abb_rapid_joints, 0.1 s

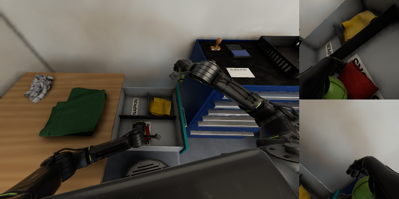R joints 34 54 -35 126 24 -76 52, 506 -251 974, 31 -2 -95, 95 -3 31, 49, tips 15 15 124, 21 79 125, 4 79 125, -12 79 121, -28 81 109. L joints 29 17 -85 94 -3 -70 76, 350 -21 657, -4 1 -100, -98 21 4, 94, tips 15 7 124, 22 -102 126, 4 -101 126, -13 -101 122, -27 -98 106. Torso joints 428. Base. Head -12 54. Camera 93 -16 1387, 57 -12 -81, -20 -98 0
T_ROB_R: MoveAbsJ [33.9,53.9,-34.9,126.2,23.9,-76.3,52.2], vmax, fine, tool0;
T_ROB_R: g_MoveTo 48.6;
T_ROB_R: Set_thumb [14.5,15.2,124.5];
T_ROB_R: Set_index [21.4,78.6,125.3];
T_ROB_R: Set_middle [4.0,79.0,125.0];
T_ROB_R: Set_ring [-12.3,79.2,121.5];
T_ROB_R: Set_little [-27.6,81.4,109.2];
T_ROB_L: MoveAbsJ [29.3,17.1,-84.8,94.0,-2.9,-69.9,75.8], vmax, fine, tool0;
T_ROB_L: g_MoveTo 93.5;
T_ROB_L: Set_thumb [15.0,7.4,124.4];
T_ROB_L: Set_index [21.5,-101.6,125.6];
T_ROB_L: Set_middle [3.8,-100.5,125.6];
T_ROB_L: Set_ring [-12.8,-100.9,122.1];
T_ROB_L: Set_little [-27.4,-97.9,105.6];
Set_torso [428.4];
Set_base [0.0,0.0,0.0];
Set_head [-11.5,54.4];

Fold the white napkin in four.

T_ROB_R: Set_thumb [14.6,15.0,124.5];
T_ROB_R: Set_index [21.3,78.1,125.3];
T_ROB_R: Set_middle [4.0,78.7,125.0];
T_ROB_R: Set_ring [-12.2,78.8,121.5];
T_ROB_R: Set_little [-27.6,81.6,109.1];
T_ROB_L: MoveAbsJ [29.1,17.1,-85.0,94.2,-3.6,-70.0,76.0], vmax, fine, tool0;
T_ROB_L: g_MoveTo 96.0;
T_ROB_L: Set_thumb [15.0,10.6,123.5];
T_ROB_L: Set_index [21.5,-103.7,124.7];
T_ROB_L: Set_middle [3.8,-103.8,125.6];
T_ROB_L: Set_ring [-12.8,-104.3,121.1];
T_ROB_L: Set_little [-28.4,-103.2,102.5];
Set_head [-11.4,54.4];
